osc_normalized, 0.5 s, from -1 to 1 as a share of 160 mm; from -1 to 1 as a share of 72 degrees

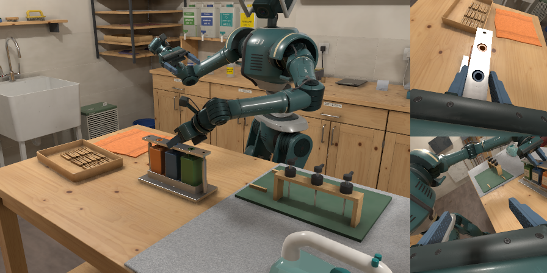R 393 -53 316, -36 88 -32, 93 31 -22, 110. L 570 362 149, 41 -68 -61, -86 -52 0, 39. Base. Camera 883 1449 565, -33 -88 -33, -93 36 -1

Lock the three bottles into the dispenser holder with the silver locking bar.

[0.000, 0.000, 0.000, 0.000, 0.000, 0.000, -1.00, -0.001, -0.001, -0.078, 0.005, -0.001, 0.001, 0.45, 0.000, 0.000, 0.000]
